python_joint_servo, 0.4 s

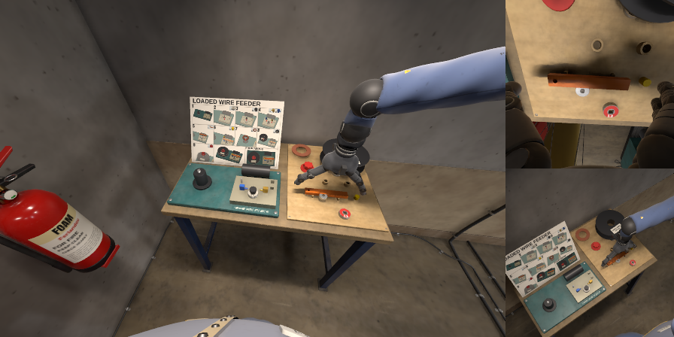R joints 119 40 -127 124 -63 8 -101, 628 -214 55, 0 0 -100, 1 -100 0, 152, tips 0 -119 156, 15 118 160, -15 118 160. Torso joints 606. Camera 137 6 615, 70 11 -71, 15 -99 0
arm.servo_j([2.072, 0.691, -2.220, 2.168, -1.105, 0.142, -1.761])
arm.gripper.move(0.152)
arm.move_thumb(0.000, -0.119, 0.156)
arm.move_index(0.015, 0.118, 0.160)
arm.move_middle(-0.015, 0.118, 0.160)
torso.move(0.606)

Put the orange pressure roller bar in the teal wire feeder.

arm.servo_j([2.035, 0.695, -2.199, 2.162, -1.116, 0.120, -1.772])
arm.move_thumb(0.000, -0.106, 0.168)
arm.move_index(0.015, 0.103, 0.169)
arm.move_middle(-0.015, 0.103, 0.169)
